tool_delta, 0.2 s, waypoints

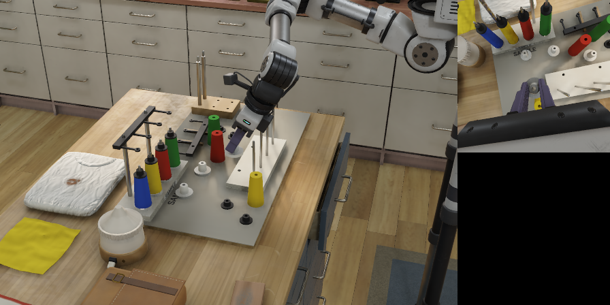R 3 734 1234, -44 89 14, 31 0 95, 21. Base. Camera 897, -1 52 85, 100 1 0

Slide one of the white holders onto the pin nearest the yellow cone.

R484534464499499500495 B500500500
